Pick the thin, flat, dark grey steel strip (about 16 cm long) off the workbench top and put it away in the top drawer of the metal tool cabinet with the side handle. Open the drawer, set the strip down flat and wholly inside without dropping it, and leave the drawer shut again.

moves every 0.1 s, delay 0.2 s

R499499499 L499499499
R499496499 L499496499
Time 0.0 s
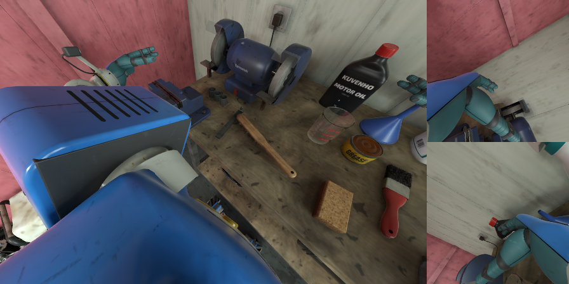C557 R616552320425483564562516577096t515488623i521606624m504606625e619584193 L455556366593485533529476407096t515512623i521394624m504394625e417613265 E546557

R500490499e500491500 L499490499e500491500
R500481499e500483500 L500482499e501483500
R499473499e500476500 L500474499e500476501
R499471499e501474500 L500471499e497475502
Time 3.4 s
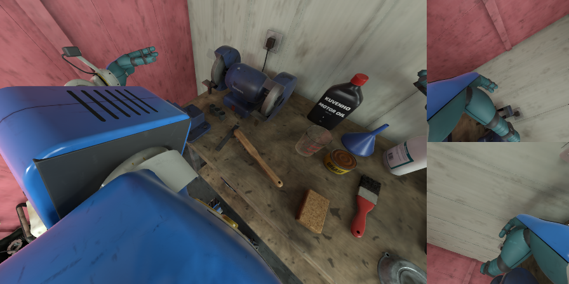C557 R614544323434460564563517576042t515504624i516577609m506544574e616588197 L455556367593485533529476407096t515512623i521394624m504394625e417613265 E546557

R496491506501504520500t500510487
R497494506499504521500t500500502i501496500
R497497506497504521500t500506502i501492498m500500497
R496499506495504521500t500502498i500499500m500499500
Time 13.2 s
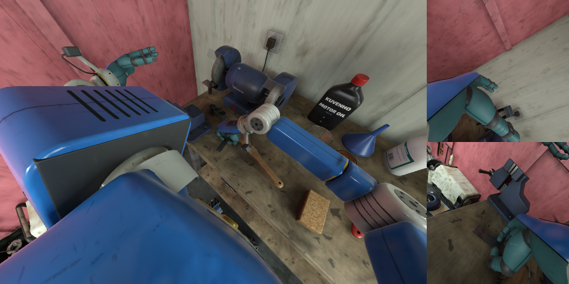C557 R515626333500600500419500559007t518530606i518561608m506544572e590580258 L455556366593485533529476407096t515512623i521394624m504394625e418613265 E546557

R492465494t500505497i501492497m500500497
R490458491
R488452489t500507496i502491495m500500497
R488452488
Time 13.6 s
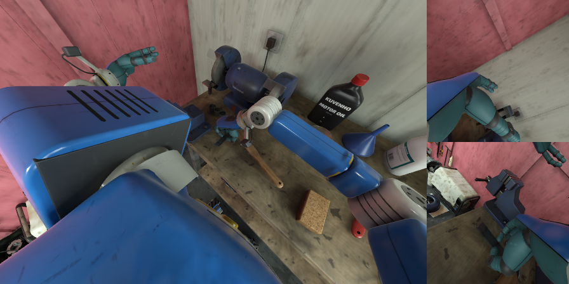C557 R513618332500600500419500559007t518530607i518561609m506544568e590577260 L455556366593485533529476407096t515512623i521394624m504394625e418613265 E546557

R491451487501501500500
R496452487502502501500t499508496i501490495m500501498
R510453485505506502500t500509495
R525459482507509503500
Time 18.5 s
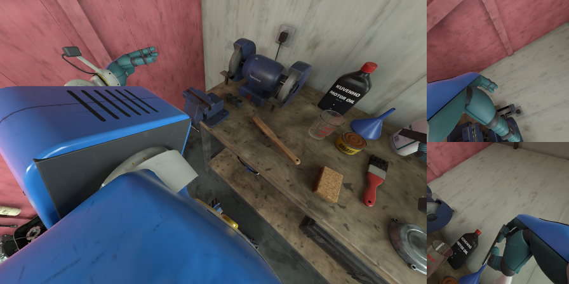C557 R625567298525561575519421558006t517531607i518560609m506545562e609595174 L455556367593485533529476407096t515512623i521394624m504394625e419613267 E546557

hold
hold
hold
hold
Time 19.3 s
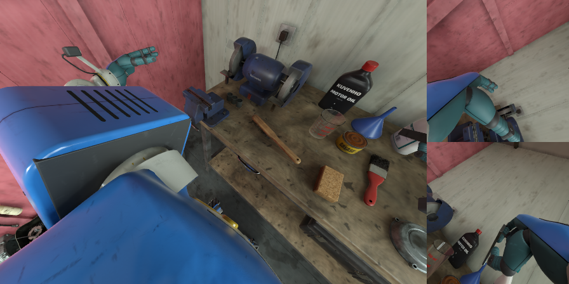C557 R625568297524562575519421558006t517531607i518560609m506545562e607595173 L455556367593485533529476407096t515512623i521394624m504394625e417613265 E546557

R496508505489503505500
R495511508486504507500
R495514509483504508500
R494516510481505509500
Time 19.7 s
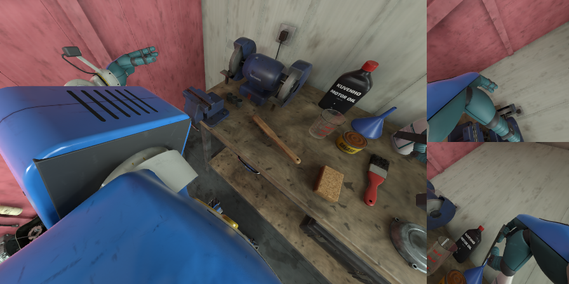C557 R624570298524568570523426564006t517531607i518560609m506545562e609594175 L455556367593485533529476407096t515512623i521394624m504394625e417613265 E546557

R494516510480505509500
R494515510481505509500
R494516510481505509500
R494517510481505508500
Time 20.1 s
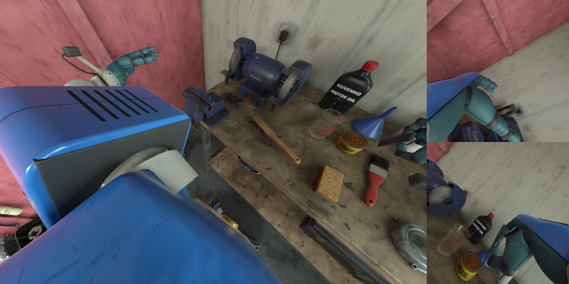C557 R622577302519585550535447577006t517531607i518560609m506545562e615588185 L455556367593485533529476407096t515512623i521394624m504394625e417613265 E546557

R494517511481505508500
R494518511481505509500
R493519511482505509500
R492521511484504507500
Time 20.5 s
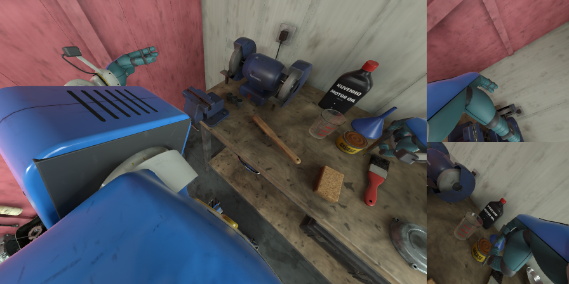C557 R620585305511596525545472585006t517531607i518560609m506545562e619583199 L455556367593485533529476407096t515512623i521394624m504394625e417613265 E546557

R489522511488503505500
R487522510492502504500
R486521508
R487519507
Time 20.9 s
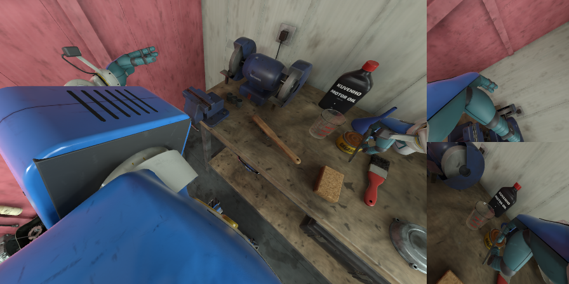C557 R617594309502600503552496586006t517531607i518560609m506545562e619581211 L455556366593485533529476407096t515512623i521394624m504394625e417613265 E546557

R484518508
R482517510
R480519511
R481520511
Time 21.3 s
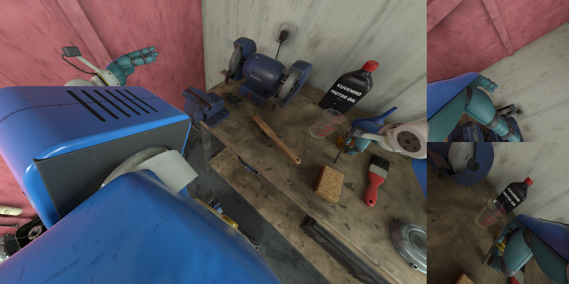C557 R611602312500600500552500585006t517531607i518560608m506545562e616585215 L455556366593485533529476407096t515512623i521394624m504394625e417613265 E546557

R483521509
R484521508500500500500
R487521506t502506497i501495499
R489521505t501504499
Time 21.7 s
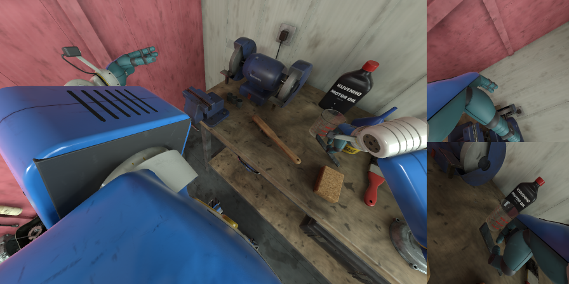C557 R604610317500600500552500585000t517536605i519553604m506545562e613589219 L455556366593485533529476407096t515512623i521394624m504394625e417613265 E546557

R493521503t500499503i499500504m500499512
R494519502t500500503
R496514501t500502502
Rt500504501
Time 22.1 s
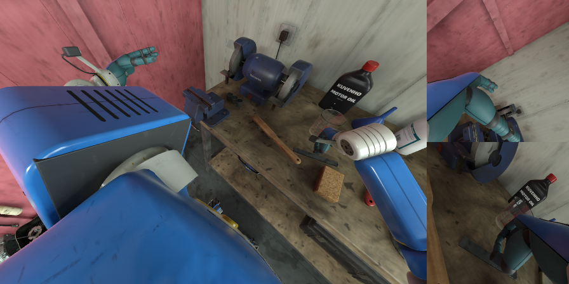C557 R600619319500600500552500585000t518539604i520551605m506544564e610593221 L455556366593485533529476407096t515512623i521394624m504394625e417613265 E546557

Rt500501500i500499500
R501499498t500502499i500497499m500500499
Rm500500497
Rt501502498
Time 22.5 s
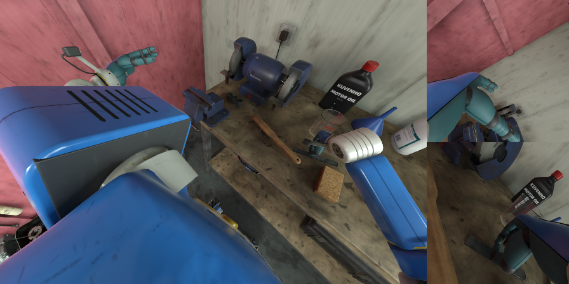C557 R598623320500600500552500585000t517540607i519552608m506543574e608595220 L455556366593485533529476407096t515512623i521394624m504394625e417613265 E546557

R500498499m500500497
R500499497500499500500t500501499i500500499
R501499495500497500500t500494501i499508500m500500501
R502499492500496500500t499488501i498517500m500500502
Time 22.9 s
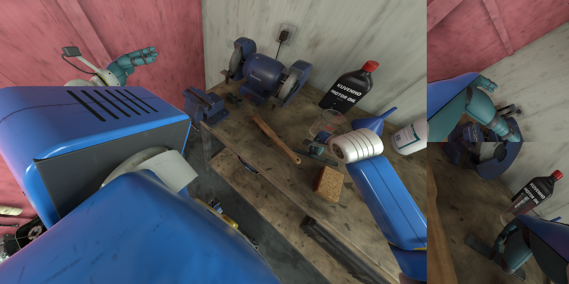C557 R599623320500600500552500585000t518539606i519551608m507544571e608595220 L455556366593485533529476407096t515512623i521394624m504394625e417613265 E546557

R502498491501495500500t499484500m500499503
R501498491500495500500t499489500i498514500m500500502
R501498491500495500500t500492501i499507500m500500502
R502498492500495500500t500497500
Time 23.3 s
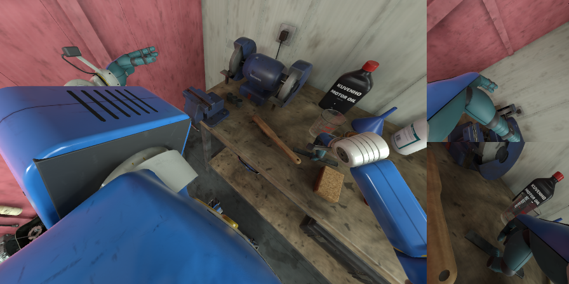C557 R599623317500600500548500588013t517527607i517566608m507543573e609595217 L455556366593485533529476407096t515512623i521394624m504394625e417613265 E546557

R502498492500495500500
R502498493500496500500t500498499i500502500
hold
hold
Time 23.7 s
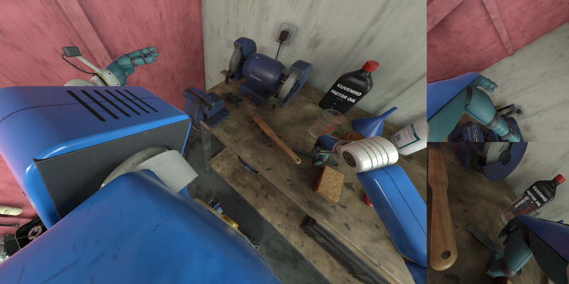C557 R600623315500600500542500591020t517522607i517571608m507543574e611594214 L455556367593485533529476407096t515512623i521394624m504394625e417613265 E546557

hold
R500501499
R500505499
R499509499
R499509499
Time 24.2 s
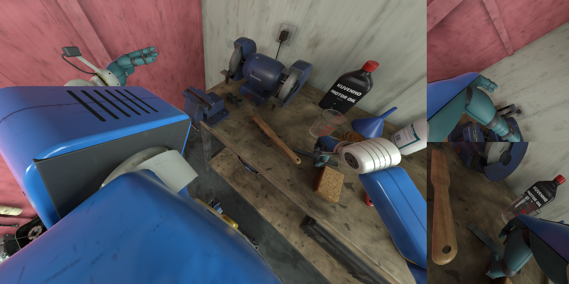C557 R600624314500600500541500591022t517521606i517573608m507543574e611594213 L455556367593485533529476407096t515512623i521394624m504394625e417613265 E546557

R499507498
R500503498
hold
hold
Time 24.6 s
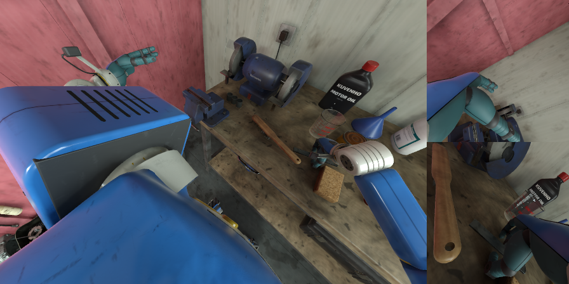C557 R600627314500600500541500591022t517521606i517573607m507543574e610596212 L455556367593485533529476407096t515512623i521394624m504394625e417613265 E546557

R500501499t500499500
R500500499t500505500i500496501
hold
Ri500495501
Ri500495500
Ri500495500
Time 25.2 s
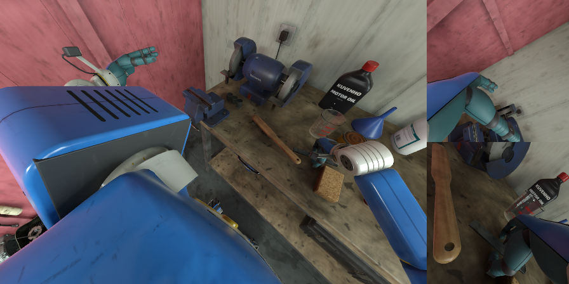C557 R600627315500600500541500591018t517524606i517571607m507543574e610596212 L455556367593485533529476407096t515512623i521394624m504394625e417613265 E546557

Rt501501500i501495500
Rt501502500i501496501
Rt501503500i501496501
Rt500504500i499501500
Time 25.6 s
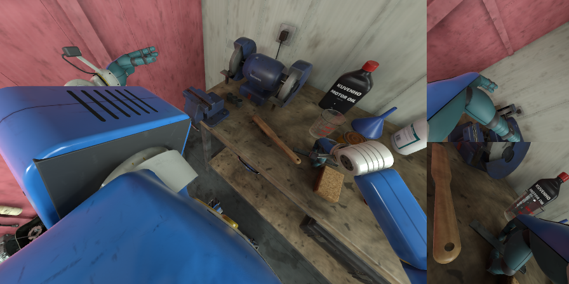C557 R600627315500600500541500591013t517526606i518565607m507543574e610596212 L455556367593485533529476407096t515512623i521394624m504394625e417613265 E546557

Rt500504500i499501500
Rt500504500
hold
Rt500499500
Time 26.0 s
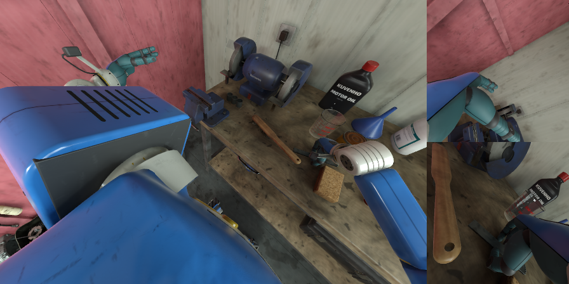C557 R600627315500600500541500591009t517530606i518563607m507543574e610596212 L455556367593485533529476407096t515512623i521394624m504394625e417613265 E546557

Rt500502499i500496499m500500499
Rt501505497i501493497m500500497
Rt501508496i502492496
R500499498m500500497
R500495498t501509497i502492497m500500497
R500490498m500500497
R500482499i501491497m500500497
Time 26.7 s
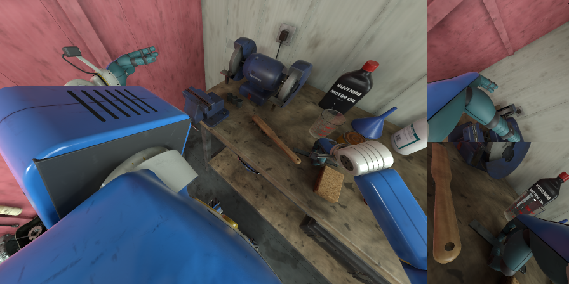C557 R600627314500600500541500591007t518532606i518563607m507543571e610596212 L455556367593485533529476407096t515512623i521394624m504394625e417613265 E546557

R500475499t500509496m500500497
R500464499501500500500
R502456498502500499500i501491495m500500497
R506454496507500497500
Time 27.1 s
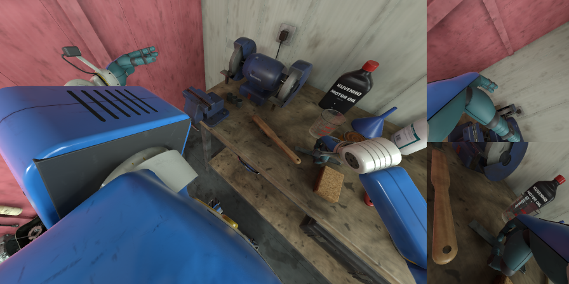C557 R600622314500600500541500591006t518532607i519562608m507543567e611594213 L455556367593485533529476407096t515512623i521394624m504394625e417613265 E546557

R512457493511501494500
R516463491516501493500t501509495m500501498
R517469490517501492500
R517475490518501492500
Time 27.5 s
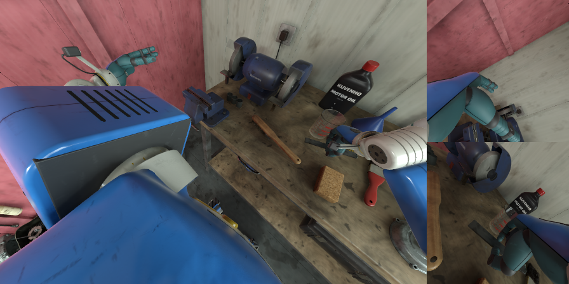C557 R602606314504600508541491591006t518532607i518562608m507543565e615589212 L455556366593485533529476407096t515512623i521394624m504394625e417613265 E546557

R518475491518501491500e501503469
R518476491518501491500e499503469
R518476491518501491500
R517476491518501492500
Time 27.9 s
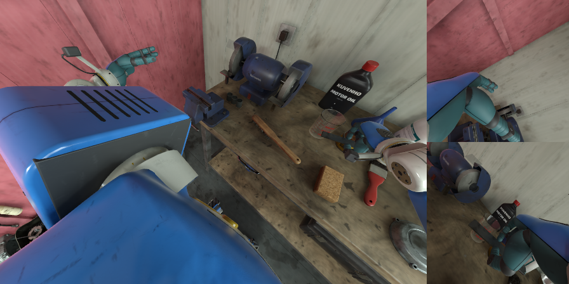C557 R609595312514594531540466585007t518532607i518562608m507544563e615590202 L455556367593485533529476407096t515512623i521394624m504394625e417613265 E546557

R517476491518501492500
R517476491518501491500
R517477491518501491500
R516479492517501492500
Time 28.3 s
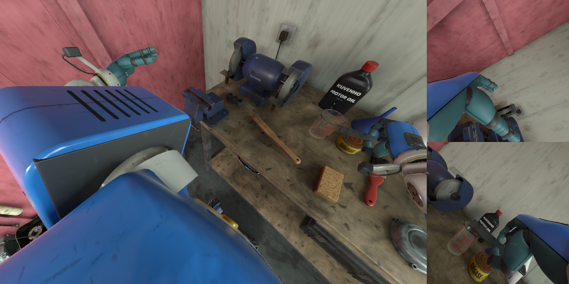C557 R617586309525582552536443574007t518532607i518562608m507544563e614592191 L455556367593485533529476407096t515512623i521394624m504394625e417613265 E546557

R514481493515501493500
R511485495512501494500
R508489496508500496500
R504494497504500498500
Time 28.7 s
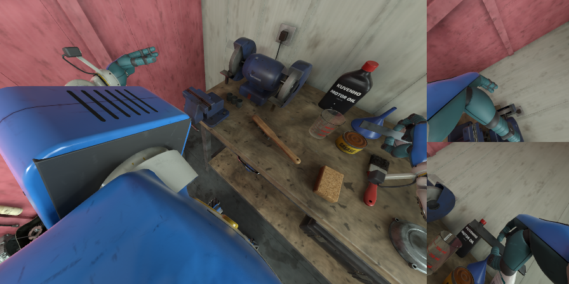C557 R624577307534565568529424558007t518532607i518562608m507544563e609598184 L455556367593485533529476407096t515512623i521394624m504394625e417613265 E546557

R501497498502500499500
hold
hold
hold
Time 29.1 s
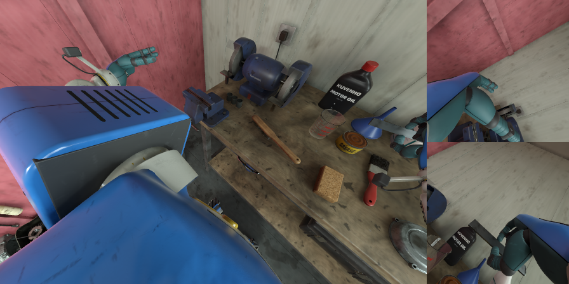C557 R626575307536559572526419553007t518532607i518562608m507544563e607600183 L455556367593485533529476407096t515512623i521394624m504394625e417613265 E546557

B497494498
B492483494
B486470489
B481459485
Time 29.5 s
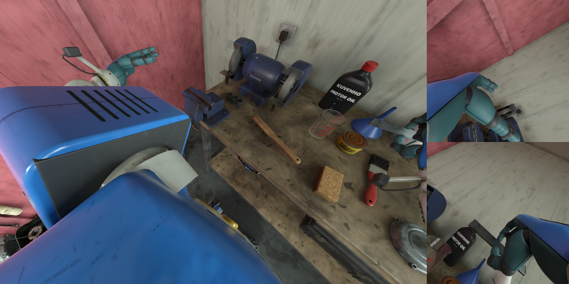C557 R626575307536559572526419552007t518532607i518562608m507544563e607600182 L455556366593485533529476407096t515512623i521394624m504394625e418613264 E546557

B476449482
B473443479
B471440478
B471440477
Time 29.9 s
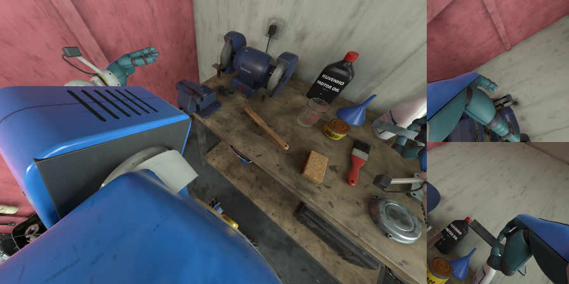C557 R627574305536559572526419553007t518532607i518562608m507544563e608600180 L456556365593485533528476407096t515512623i521394624m504394625e419613263 E546557

B472442478
B475448481
B479456484
B483466487
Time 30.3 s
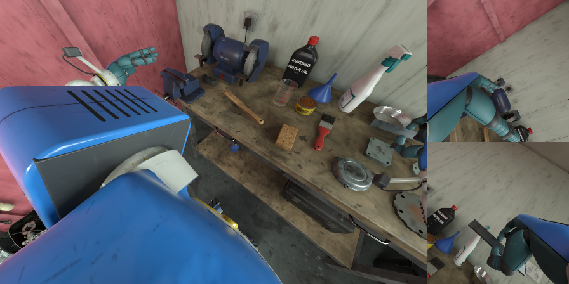C557 R626575307536558573526419552007t518532607i518562608m507544563e606600183 L455556366593485533529476407096t515512623i521394624m504394625e417613265 E546557

B489477491
B495489495
B499497496
B499499491
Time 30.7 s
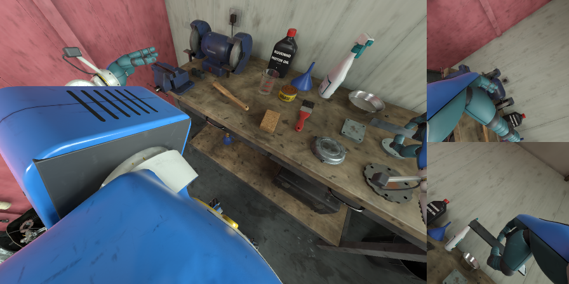C556 R625575307536558573527419552007t518532607i518562608m507544563e605600185 L454555367593485533529476407096t515512623i521394624m504394625e416613267 E546557

B498497484
B497494477
B497492470
B496491463
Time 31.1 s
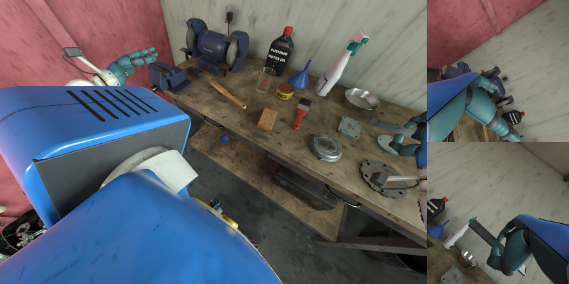C557 R626575307536559572526419553007t518532607i518562608m507544563e607600182 L455557367593485533529475407096t515512623i521394624m504394625e418613264 E546557

B495490456
B494489450
B493488443
B493487437
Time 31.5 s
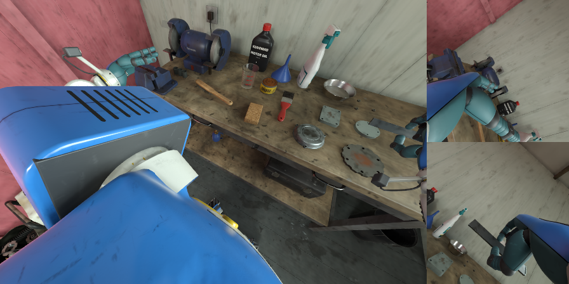C557 R626575307536559572526419552007t518532607i518562608m507544563e606600182 L455556367593485533529476407096t515512623i521394624m504394625e417613265 E546557

B492485432
B491484428
B490483424
B490482419
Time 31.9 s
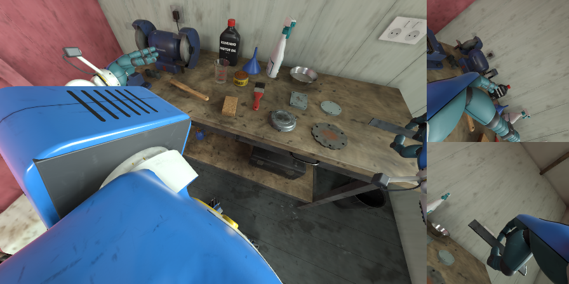C557 R626574307536559572526419552007t518532607i518562608m507544563e607600182 L455556367593485533529476407096t515512623i521394624m504394625e418613265 E546557

B490482416
B490482415
B489481412
B489480410
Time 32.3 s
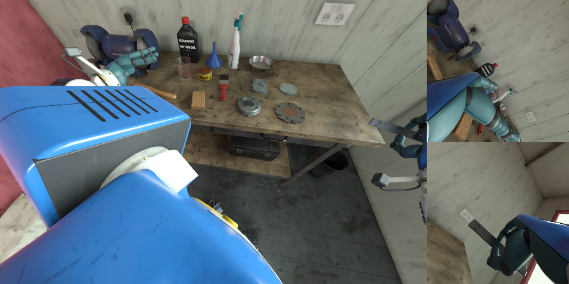C557 R626575307536559573526419552007t518532607i518562608m507544563e606600182 L455556367593485533529476407096t515512623i521394624m504394625e417613265 E546557

B488480410
B488481410
B489481410
B489481411
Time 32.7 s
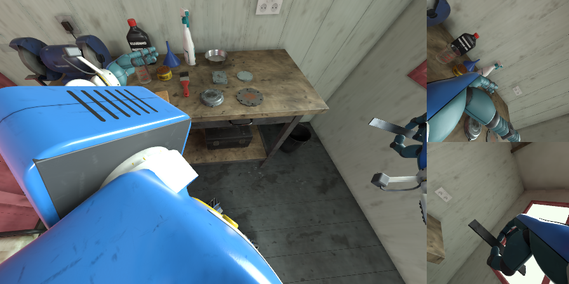C557 R626575307536559573526419552007t518532607i518562608m507544563e606600182 L455556367593485533529476407096t515512623i521394624m504394625e417613265 E546557

B489481413
B489481415
B490482418
B491483422
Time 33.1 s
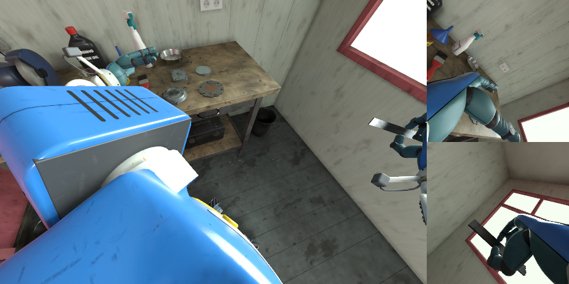C557 R626575307536559573526419552007t518532607i518562608m507544563e606600182 L455556367593485533529476407096t515512623i521394624m504394625e417613265 E546557

B491484426
B492485431
B492486436
B493487440
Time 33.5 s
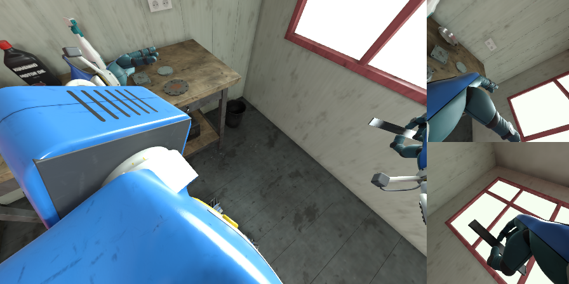C557 R626575307536559573526419552007t518532607i518562608m507544563e606600183 L455556367593485533529476407096t515512623i521394624m504394625e417613265 E546557

B493488446
B494490453
B495491458
B497492465
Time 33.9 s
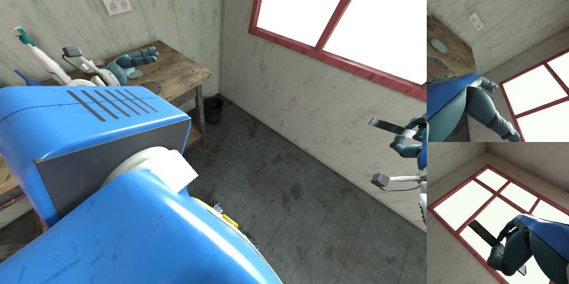C557 R626575307536559573526419552007t518532607i518562608m507544563e606600183 L455556367593485533529476407096t515512623i521394624m504394625e417613265 E546557

B497494472
B498495479
B498497486
hold
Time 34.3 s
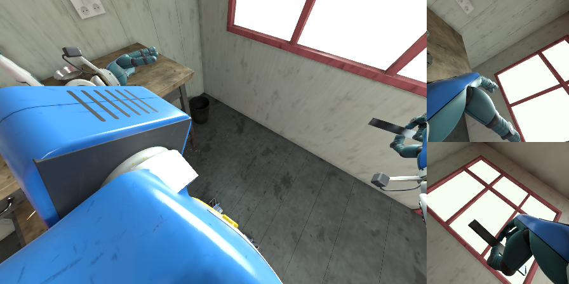C557 R626575307536558573526419552007t518532607i518562608m507544563e606600183 L455556367593485533529476407096t515512623i521394624m504394625e417613265 E546557

B500500496
Rt499510495m500501499 B501500492
B501499484
B502499477
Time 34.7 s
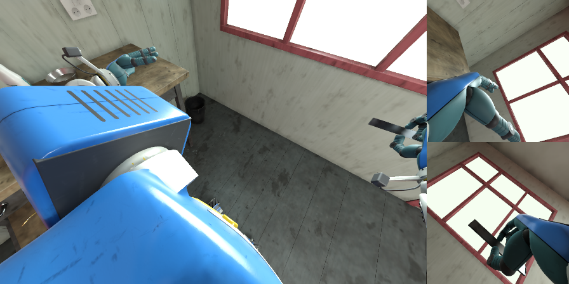C557 R626575307536558573526419552007t518532607i518562608m507544563e606600183 L455556367593485533529476407096t515512623i521394624m504394625e417613266 E546557

B503499469
B503499462
B503498455
B504498449
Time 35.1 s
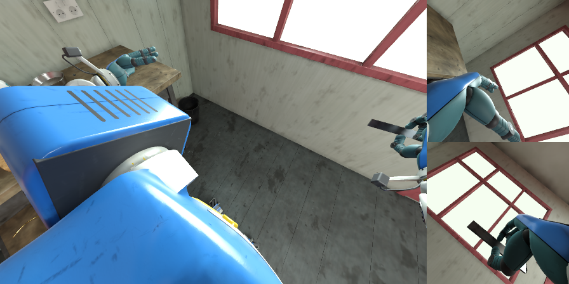C557 R626574307536559573526419552007t517532607i518562608m507545562e607600183 L455556367593485533529476407096t515512623i521394624m504394625e418613265 E546557

B505498444
B505498438
B505498433
B505497428
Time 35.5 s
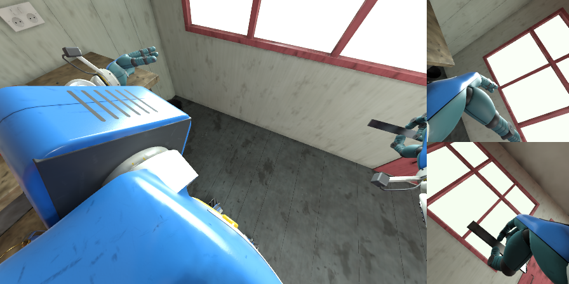C557 R626574307536559573526419552007t517532607i518562608m507545562e607600183 L455556367593485533529476407096t515512623i521394624m504394625e418613265 E546557

B506497423
B506497421
B507497416
B507497414
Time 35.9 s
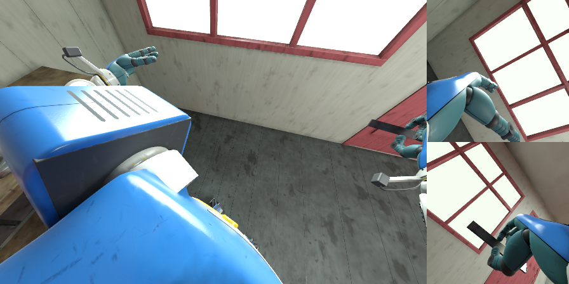C557 R626575307536559573526419552007t517532607i518562608m507545562e607600182 L455556367593485533529476407096t515512623i521394624m504394625e418613265 E546557

B507497412
B506496411
B507496410
B507496410
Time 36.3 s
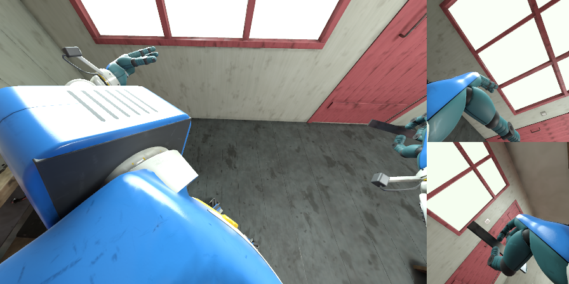C557 R626575307536559573526419552007t517532607i518562608m507545562e606600182 L455556367593485533529476407096t515512623i521394624m504394625e417613265 E546557

B507497410
B506497411
B506497414
B507496417
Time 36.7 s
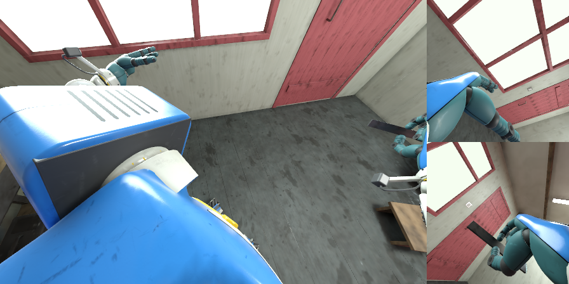C557 R626575307536559573526419552007t517532607i518562608m507545562e606600182 L455556367593485533529476407096t515512623i521394624m504394625e417613265 E546557

B507497419
B506497422
B505497425
B505497430
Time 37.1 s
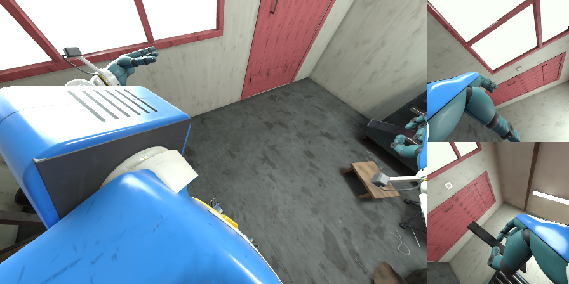C557 R626574307536559573526419552007t517532607i518562608m507545562e606600183 L455556367593485533529476407096t515512623i521394624m504394625e418613265 E546557

B505498435
B505498440
B504498447
B504498453
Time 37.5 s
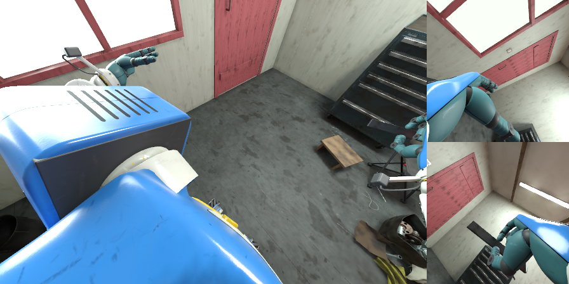C557 R626575307536559573526419552007t517532607i518562608m507545562e606600183 L455556367593485533529476407096t515512623i521394624m504394625e417613265 E546557

B503499460
B503499466
B502499473
B502499480
